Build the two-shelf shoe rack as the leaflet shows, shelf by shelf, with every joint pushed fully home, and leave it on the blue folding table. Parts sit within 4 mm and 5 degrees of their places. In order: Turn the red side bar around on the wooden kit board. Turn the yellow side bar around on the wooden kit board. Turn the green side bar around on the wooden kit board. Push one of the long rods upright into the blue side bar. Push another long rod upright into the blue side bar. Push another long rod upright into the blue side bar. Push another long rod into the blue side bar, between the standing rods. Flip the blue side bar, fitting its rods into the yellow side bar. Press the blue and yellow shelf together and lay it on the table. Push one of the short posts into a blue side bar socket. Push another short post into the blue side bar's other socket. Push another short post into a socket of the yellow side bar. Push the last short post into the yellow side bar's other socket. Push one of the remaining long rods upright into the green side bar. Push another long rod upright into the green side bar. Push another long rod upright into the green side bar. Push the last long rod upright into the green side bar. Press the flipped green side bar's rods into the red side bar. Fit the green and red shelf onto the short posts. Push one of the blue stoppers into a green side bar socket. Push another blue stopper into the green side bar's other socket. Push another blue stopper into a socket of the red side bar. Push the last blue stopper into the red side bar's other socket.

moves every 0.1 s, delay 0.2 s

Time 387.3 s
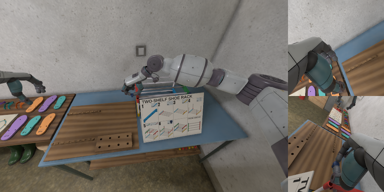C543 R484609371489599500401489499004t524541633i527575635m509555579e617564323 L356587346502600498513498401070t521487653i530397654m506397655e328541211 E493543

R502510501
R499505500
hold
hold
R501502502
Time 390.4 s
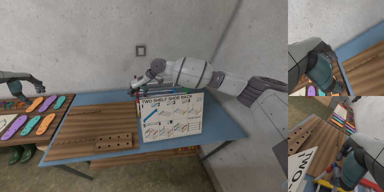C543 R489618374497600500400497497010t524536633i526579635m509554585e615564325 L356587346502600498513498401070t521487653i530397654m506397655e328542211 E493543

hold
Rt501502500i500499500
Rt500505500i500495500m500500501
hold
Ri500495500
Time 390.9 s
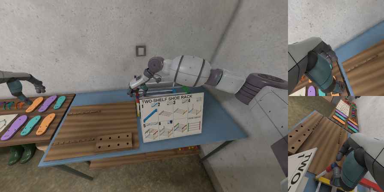C543 R489617374500600500400500497009t524537633i526579635m509555592e614563325 L356587346502600498513498401070t521487653i530397654m506397655e328541211 E493543

Rt500502500i500495500
Rt500502500i500495500
Rt500503500i500495500
Rt500503500i500495500
Rt500504500i500495500
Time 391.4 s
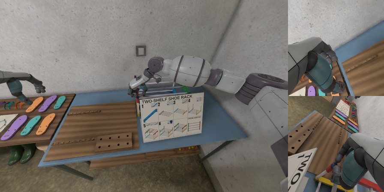C543 R489617374500600500400500497000t524542633i527571635m509554593e614563325 L356587346502600498513498401070t521487653i530397654m506397655e328541211 E493543

Rt500504500i500496500
Rt500504500
Rt500504500i500499500
Rt500504500
Rt501500500
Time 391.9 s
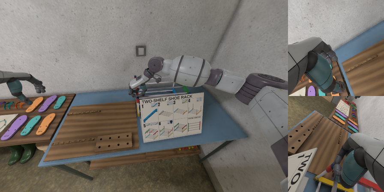C543 R489617374500600500400500497000t524547633i528566636m509554593e614563325 L356587346502600498513498401070t521487653i530397654m506397655e328541211 E493543

Rt501501499i501497499m500500498
R500501500m500500496
R500503500t500502499
R500506500i500498499m500500496
R500507500m500500497
R500509500m500500497
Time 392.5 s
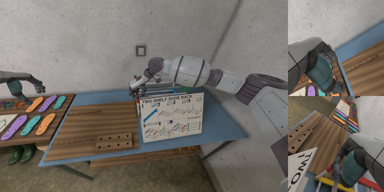C543 R489618374500600500400500497000t524548633i528564635m509554589e614563325 L356587346502600498513498401070t521487653i530397654m506397655e328541211 E493543

R501511501t501510495i501492495
R501513501t503518490i503484490m500500498
R501513501t504522487i504481487m500500497
R501513501t504522488i504481488m500500496
R501514501m500500496
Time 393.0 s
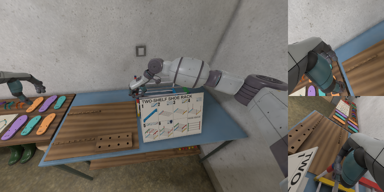C543 R489619374500600500400500497000t524549631i528563633m509554585e614564326 L356587347502600498513498401070t521487653i530397654m506397655e328542212 E493543

Rm500500497
R502515501m500501497
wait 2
R501513501
R501510501
R501505501
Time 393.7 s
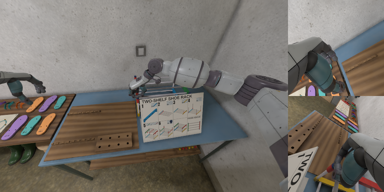C543 R489619374500600500400500497000t524549631i529563633m509555579e614565326 L356587347502600498513498401070t521487653i530397654m506397655e328542212 E493543

R502498501
R501484501
R502469500t504520488i504481488
R507459500t502510496i501492496m500500503e506479500
R516461501500501500500t500488507i497515507m500498508e512479496
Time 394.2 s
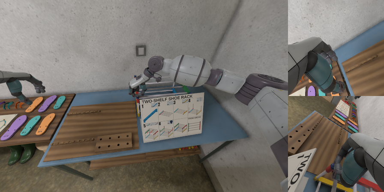C543 R489612374500600500400500497000t524550632i528563634m509555579e615562325 L356586346502600498513498401070t521487653i530397654m506397655e328541211 E493544

R530468504500502500500t497475510i495529510m500500509e521484489
R543478506499503500500t498469509i495531509m500500506e529489482
R551485506499504500500i497523504m500500507e533492477
R554486506500504500500e533492475
R554486506500504500500t500496501e531492474
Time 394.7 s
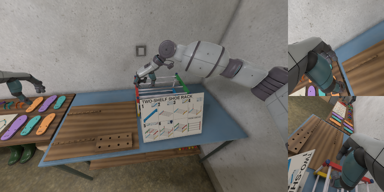C543 R507597376500600500400500501032t522522643i523594644m509555589e627554318 L356587346502600498513498401070t521487653i530397654m506397655e328541211 E493543

R553486506499504500500e528492475
R553486507499504499500e526492475
R553487507499504499500t501500500e524493476
R553486507500504499500e523493475
R553487507500504499500e521493476
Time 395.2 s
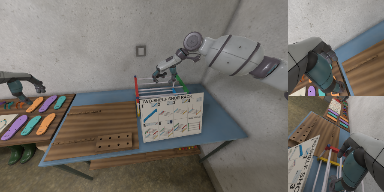C543 R536589379500600500400500509038t522518644i523598644m509554593e643550304 L356587346502600498513498401070t521487653i530397654m506397655e328541211 E493543

R553485507500504500500e519493477
R553486506499504500500e517494478
R553486506499504499500e515493479
R553486507500504499500e513493481
R551487507500504499500e511494483
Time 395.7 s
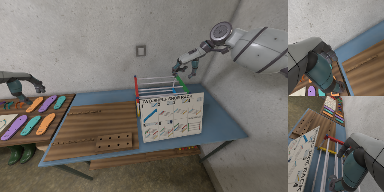C543 R565581382500600500401500516038t523518643i523598644m509554593e653546291 L356587346502600498513498401070t521487653i530397654m506397655e328541211 E493543

R547488506499503499500e509495486
R535491504500502499500
R522496503500502499500
R510497502
hold
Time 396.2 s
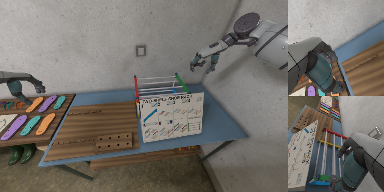C543 R587575385500600500402500522038t523518643i523598644m509554593e657544284 L356586346502600498513498401070t521487653i530397654m506397655e328541211 E493543

hold
hold
hold
hold
hold
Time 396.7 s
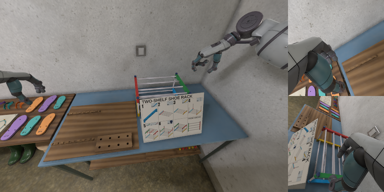C543 R587575385501600500402501522038t523518643i523598644m509554593e657543284 L356586346502600498513498401070t521487653i530397654m506397655e328541211 E493543

hold
hold
hold
hold
hold
